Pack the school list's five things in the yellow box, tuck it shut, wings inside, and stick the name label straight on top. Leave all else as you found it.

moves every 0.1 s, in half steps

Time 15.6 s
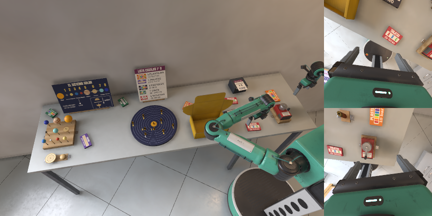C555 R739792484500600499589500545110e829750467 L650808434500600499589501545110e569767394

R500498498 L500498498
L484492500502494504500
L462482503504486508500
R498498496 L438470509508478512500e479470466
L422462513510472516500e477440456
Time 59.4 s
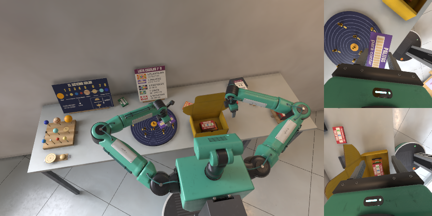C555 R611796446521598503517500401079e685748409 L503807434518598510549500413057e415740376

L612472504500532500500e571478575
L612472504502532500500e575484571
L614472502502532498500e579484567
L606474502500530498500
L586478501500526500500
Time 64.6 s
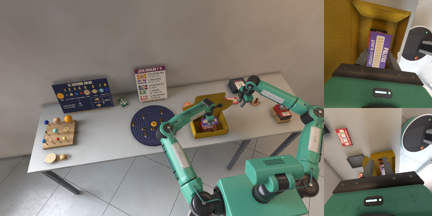C555 R627795463492600498514500401030e707750404 L579832448521598502514499401057e500756385

R437494577500500516500 L498560510
R449494561500500514500 L498548502
R463496543500500510500 L498540498502500500515
R482496522 L500522498
R494496506502500502500
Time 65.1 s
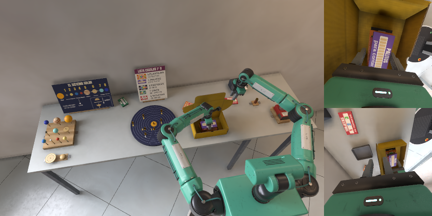C555 R617795475483599497514500401030e692752410 L578842449521598503514500401072e502763386

hold
L500498496
L500470494
L498438492500500500460e496466496
L484408488500500500460e482452488
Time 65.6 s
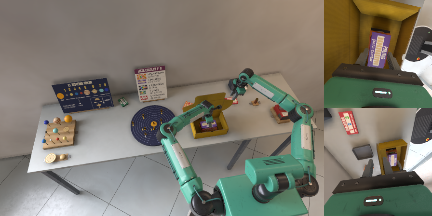C555 R618795475483599498514500401030e692752410 L578834449521598503514500401047e501760385

L464404481500500498473e464452477
L436416481502500494500
R496498496 L410436483502500492500
L394452488500500488500
L394458492500500486500e423504445
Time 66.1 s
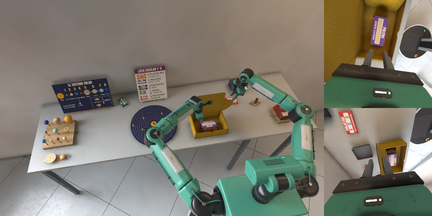C555 R617795475483599498514500401030e692752410 L558816445528596504514500401030e484753375

L394462498502500482500e427508443
L396464502502500480500e435516445
L396468512502500478500e447526453
L400468525502500476500e461530463
L413468545504500472500e484534490
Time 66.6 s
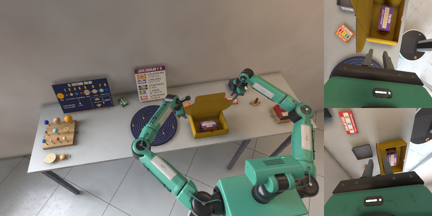C555 R617794475483599498514500401030e693752410 L531807448546588506514500401030e468756361

L431468563504500470500e510528516
L461474567502500474500
L487478558502500480500
L501488534
hold
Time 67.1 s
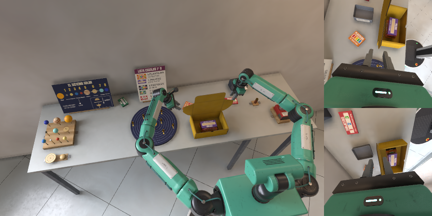C555 R617795475483599498514500401030e692752410 L523802462561579508514500401030e472762366

hold
hold
hold
hold
R504500498 L504498500
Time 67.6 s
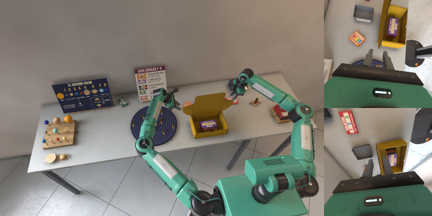C555 R617795475483599498514500401030e692752410 L523802462561579508514500401030e472762366

hold
R504498498 L504498498
hold
R500498498
hold
R500510496 L508504496
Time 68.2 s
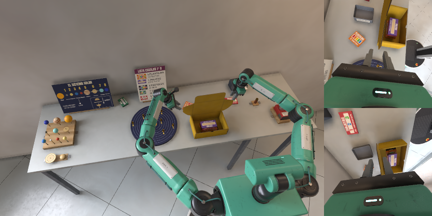C555 R618795475483599498514500401030e693752410 L524802462561579508514500401030e472762366

R498528496 L520518496
R498544494 L532532498
R496552494 L536540499500498500500
R496552494 L536538499
R496546494 L530532496
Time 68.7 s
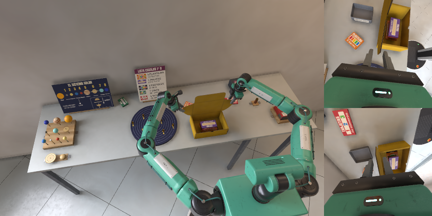C555 R616806474483599498514500401030e694758411 L531811462561579509515500401030e473766367

R498528496500498500500 L522520496e508508508
R500512496 Le508504506
hold
hold
R502498498500500500470 L500498498500500500470
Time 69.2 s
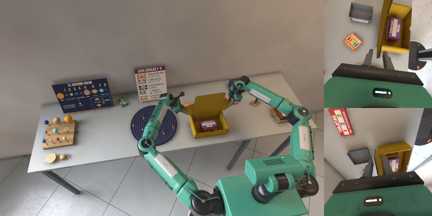C555 R616810474483599498515500401030e694759411 L533813462561579509515500401030e474767368

hold
hold
hold
hold
hold
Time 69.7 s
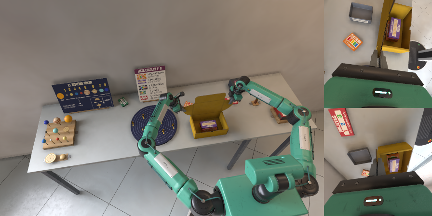C555 R616810474483599498515500401002e694759411 L533814462561579509515500401003e474767368

hold
hold
R500498496500504500500 L500498496500494500500
R500498492500512502500 L502498492500488500500
R500498488500520502500e508494496 L502498486500478500500
R500498484502528502500 L504498482502470500500
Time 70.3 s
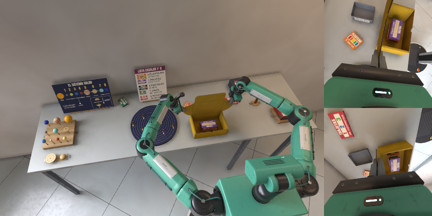C555 R616810473483599499507500400002e695759410 L534814461560579514523500403002e471766365

R500498480502536502500 L506496478502466498500e469484466
R498498478502538502500 L508496476502464498500
R498498478502540502500 L510496476502462498500
R496498478502540502500 L512498476504460498500
R496498478504540502500 L514498476504460498500
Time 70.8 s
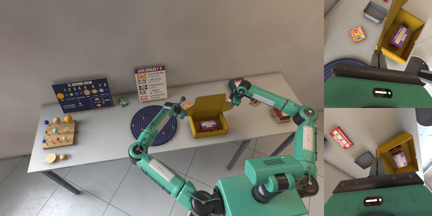C555 R616810468483598507473503404002e701757408 L535814456551578536554503416002e462761355

R496498478504540504500 L516498478504462498500
R494500478504540504500 L516500478504462498500e500464494
R492500478504540504500 L518500478504462498500
R492500478506538504500 L518500480504462498500
R490502478506538504500 L520502480506462498500
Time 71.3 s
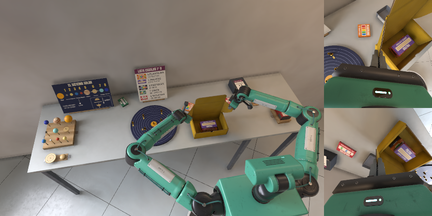C555 R614811463485597518441505420002e704755407 L539814451536575556580506441002e461752351

R490502480508538506500 L522504480506462496500
R488504480508540506500 L522506482506462496500
R488504480508538506500 L524504484506464496500
R486504482508536508500 L524506486508464494500
R486504482510536508500 L524506486510464494500
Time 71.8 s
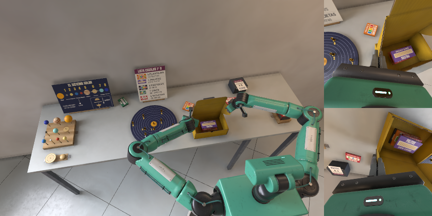C555 R612812458489595528416506445002e704754406 L544816447515569571596507473002e463755355

R486504482512536510500e490496504 L524506488510464494500e527526536
R486506482512536510500 L524508488512464492500e533524540
R484508482512536510500 L526510488512464492500
R484510482514536512500 L526512488514466492500
R484510482516534512500 L524512490516468490500
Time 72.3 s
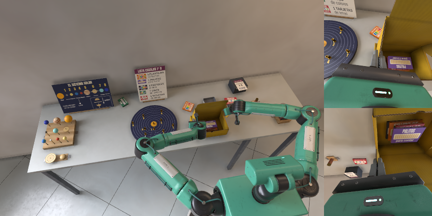C555 R608814454493591542403502478002e702754407 L550818445492559580600503508002e471763365

R486512480522528514500 L522516488522472492500
R488518476528522514500 L518522486528478494500
R494524476532512510500 L514526484532488496500e524550518
R498528476534504507500 L508530484534496501500e518550510
R502530478536496503500 L504532484536504507500e512548504
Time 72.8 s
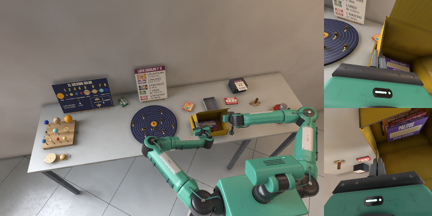C555 R607819449493576564400495495002e702759408 L553823442479537591597495525002e479775372

R504532480538490501500 L498534484536510511500e502544496
R504528484532486496500 L496532488530512512500
R504524486526486494500 L496526490524512514500
R502516490518490494520e500516502 L498518492516510510500
Re498504500 L500510496
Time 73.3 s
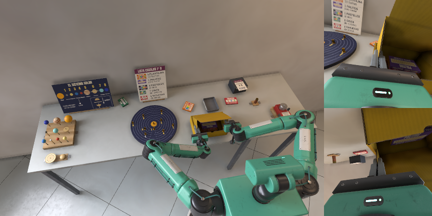C555 R608826446488556582401499486008e703766408 L552830439485510598599500515002e479783371

R498502496500496498500
hold
R504488486
R507474462
R507458446498496496540e508474496
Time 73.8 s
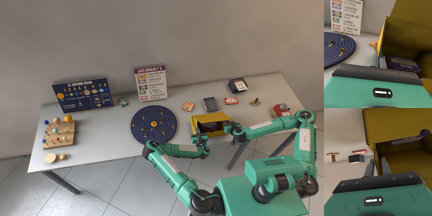C555 R609824442487556582401500485022e704765407 L552830439485510598599500515002e479783371

R501448444496488490540e506454496
R495448456494480484540
R488454472492476480536
R484462486492472478500
R484460494492470478500
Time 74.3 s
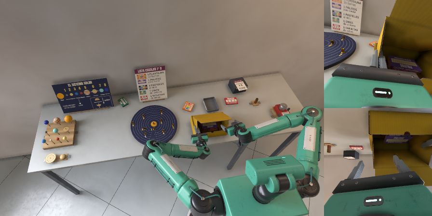C555 R607812433482562576406513467090e705753406 L552830439486510598599500515002e479783371

R486460496490472478500
R486460498490472478500e500448486
R486462498490472476500e498446486
R486462500490470476500 L498502498
R486462502490470478500
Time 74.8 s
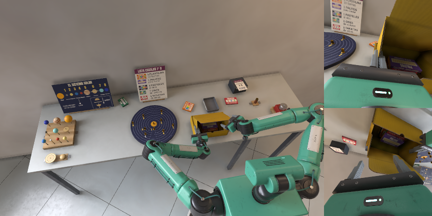C555 R603802433477573565423527442090e706740402 L552830439486509599599500514002e479783371

R486462504490472478500
R484464504492472478500
R482464506492470478500
R484468510490472478500
R482468514490472476500e472470500
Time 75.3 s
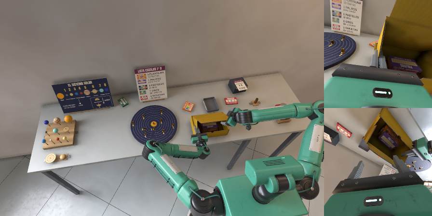C555 R599793435477582552447535423090e703731401 L552830439486510599599500514002e479783371

R478472514490472476500
R476476516492470478500
R474484518492470478500
R474490522492472478500
R472496524490472478500
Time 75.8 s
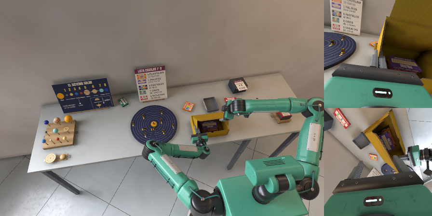C555 R592788439484590540477536409090e692727402 L552830439486510598599500514002e479783371

R472504524490472478500
R472510524492472478500
R472514522494472478500
R474516520494476482500
R480514516496482486500
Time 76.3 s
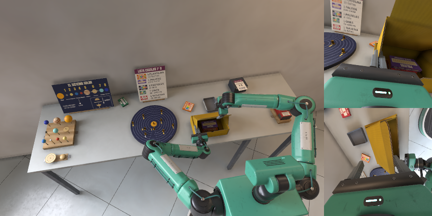C555 R585791445493596528508529405090e679729406 L552830439485510598599501515002e479783371

R488508512498488490500
hold
hold
hold
R502478494
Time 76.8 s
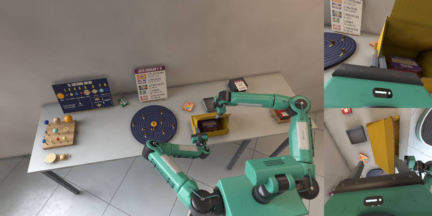C555 R583792446496596527514527405090e675730407 L552830439485510598599501515002e479783371

R504454488
R504440486e502470488
R504448494e500476490
R502468516500500500500e492492498
R499494538
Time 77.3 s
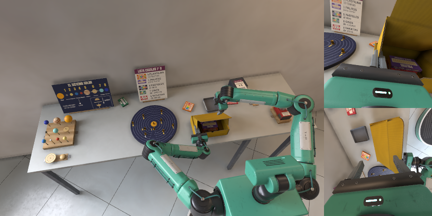C555 R583781447496596527514527405090e676724405 L552830439486510599599501514002e479783371

R497522538
R500542524 L500502498498500500500
R500546512
R500540508
R500522504
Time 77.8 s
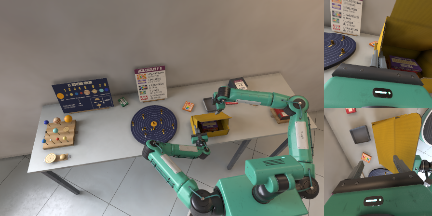C555 R583791453496596527514527405090e674730408 L552830439486510598599501514002e479783371

hold
hold
hold
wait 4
R506500474
R511504452
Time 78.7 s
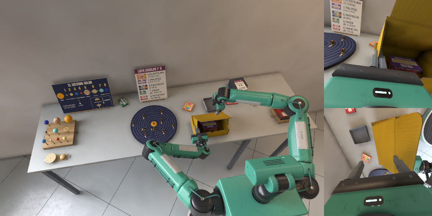C555 R583791451496596527514527405090e674730408 L552830439486510598599501514002e479783371

R513514444
R509526452
R507536460
R504542468e502510504 L498502498
R504550478
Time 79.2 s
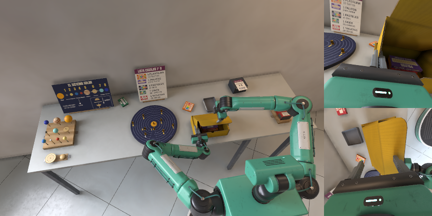C555 R585798440496596527514528405089e678730407 L552831439486509599599501514002e479783371

R504554486
R502558500
R500552510
R500544514
R500538514502500500490
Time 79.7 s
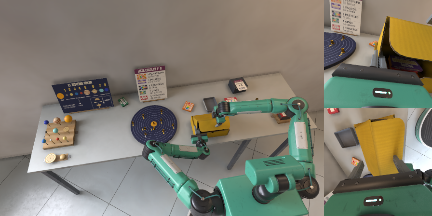C555 R585811440496596527514527405090e677736410 L552831439486509599599501514002e479783371

R500534512
R500528510502500500478
R500520506
R500512506
hold
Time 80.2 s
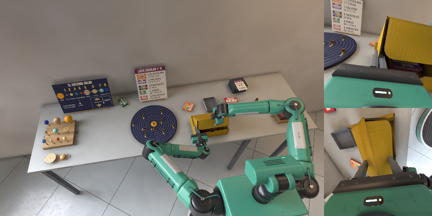C555 R585817442496596527514527405063e676740411 L552831439485510598599501515002e479783371

R500502504
hold
R500500502502500500481
hold
hold
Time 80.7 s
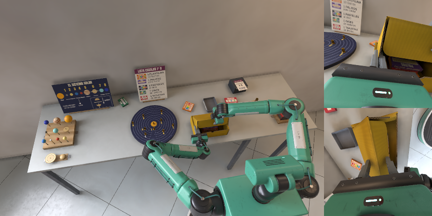C555 R585817443496596528514528405046e676740411 L552831439486510598599501514002e479783371

hold
L500496500500500498516
hold
hold
hold
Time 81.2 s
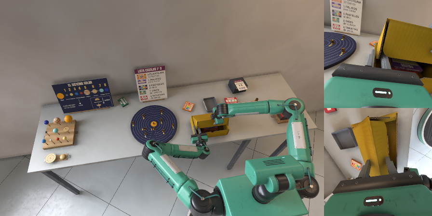C555 R585817443496596528514528405045e676740411 L552830439486510598599500514018e479783371

L504498486
L509496462e500504500
L505490444496500500500e492500494
L499480436490500500500e480486488
R500504496502500500500 L483470448484500498500
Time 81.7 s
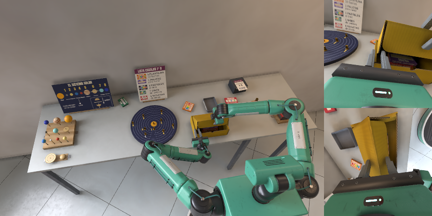C555 R585817443496596528514528405045e676740411 L553829429486514598599500514018e477783369

R502510492510500502500e494496500 L464464473476500498500
R502520488520500502500 L454460493470500496500
R502528484528500502503 L452458499468500496500
R502534484532500504500 L460464497472500496500
R502536486532500504497 L470470498478500498500e467452464
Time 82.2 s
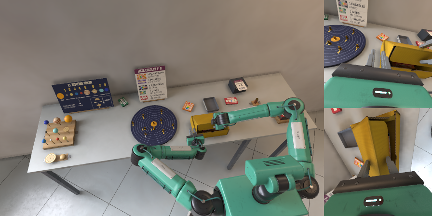C555 R585823440494589546513546412049e675739411 L542819426487538592599500514018e464769357

R502532488528500504500 L482480498486500498500e482468478
R502528490524500504500 Le494482492
R502518492516498502500
hold
hold
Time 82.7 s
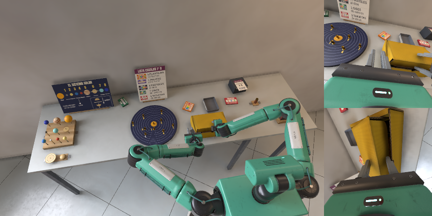C555 R585829438491579561512562422047e672741412 L540817426487544589599500514018e462764354

R502498498500500500500
hold
hold
R502498494484500498505
R504496488468500496513
R504498482462500495500
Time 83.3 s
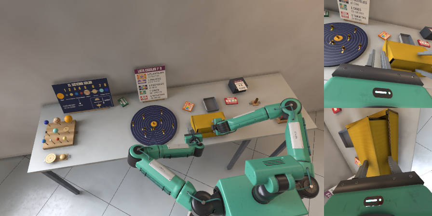C555 R586828436493587549513550414061e674741411 L539817426487544589599500514018e462764354

R504502474462500495520e508502500
R506506468462500495500e504504500
R506506468464500495520e504512502
R504514472468500496500
R504518484476500498500
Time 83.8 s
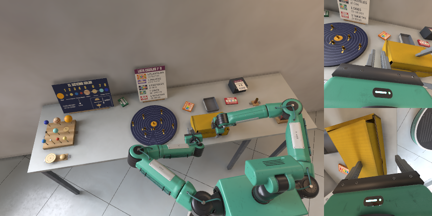C555 R586831430497598521514521403101e675742412 L540817426487544589599500514018e462764354

R502528490486500498500
R502530492
R502530494
R502526496
R502516496
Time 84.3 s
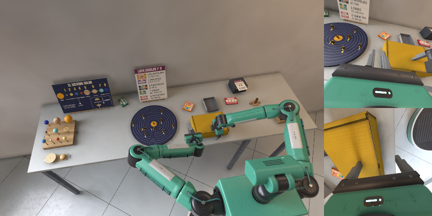C555 R587837429497598518514518403101e674747413 L540817426487544589599500514018e462764354

R502504498 L502498500498502502482
R506476502498500500500 L504500510490504502500
R514448510500500500460 L508502518482508504500
R535442539508498502460 L514502526474510504500
R559458567514498502461 L516502528470512506500
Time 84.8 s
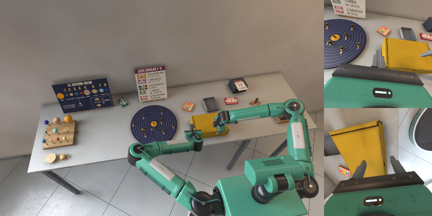C555 R591828434497598522515522404062e679743411 L541818430491556582600503508000e462761355

R575476587516500502500e562492487 L518502532466514505500
R577486593518500502500e560500487 L518504532466514503500
R577490593518498504500e560504485 L516502532466514503500
R575490589518498504500 L514502530466514503500
R575488589520498502500 L514500528466514505500e532464526
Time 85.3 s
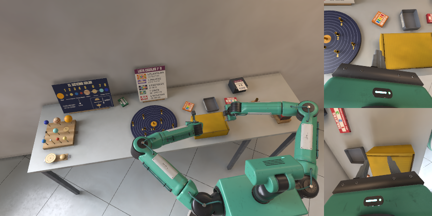C555 R610825459493593536515537408056e695743407 L544819439498578562600507494000e468751360

R575486591520498502500 L514502528466514505500e536470531
R575488591520500502500 L514502528466514503500e541476535
R575488591518500502500 L514502528468514504500e539490535
R575488591518498504500 L512500528468514504500e545494539
R575488589520498504500 L512500528466514505500e547504541
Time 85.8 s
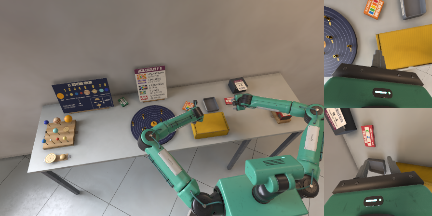C555 R630823483490586551515552416056e707746404 L548820447502593536597506479000e478745368

R575488589520498502500 L514498528466514505500e553508545
R573486589520500502500 L514500526466514503500
R573486589520500502500 L510500526468512504500
R575488589520500504500 L508500526470512504500
R573486587518498504500 L508498520474510504500
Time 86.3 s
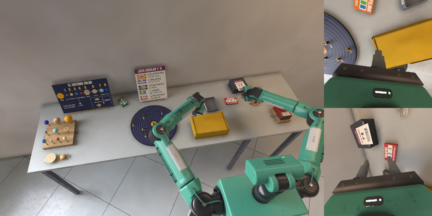C555 R649820508487575565514566426056e713751402 L551820455501600507594501466000e491748379

R573486585518498502500 L506498514480508504500
R557488569516498502500 L504498506
R541488551512500502500 L500498500498502500500
R520490526508500500500
hold
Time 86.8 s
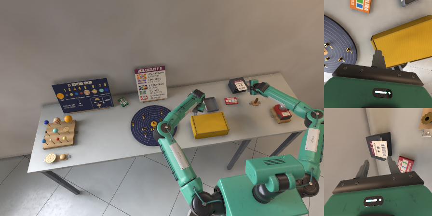C555 R661818522485568572514573433056e713757403 L551820457500600500593500463000e497750382

R498498498
hold
hold
hold
R496496494 L496498496
R494496494
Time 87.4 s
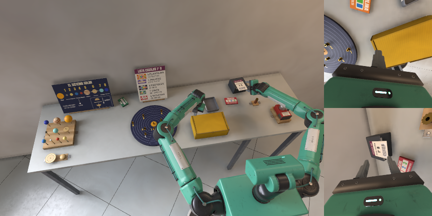C555 R661818522486568572514573433056e713757403 L551820457500600500593500463000e497750382

L496498496
hold
hold
hold
R500522502508498502500e490512508
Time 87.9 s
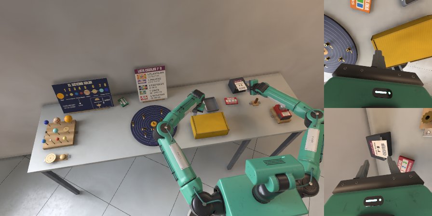C555 R660818522485568572513574434056e713757403 L551820456500600500593500463000e496750382

R500546506514498504500e492526506
R502560512518498504500e492548508
R500556516518496502500e488554510
R498546520512498502500 Le508498504
R494528524
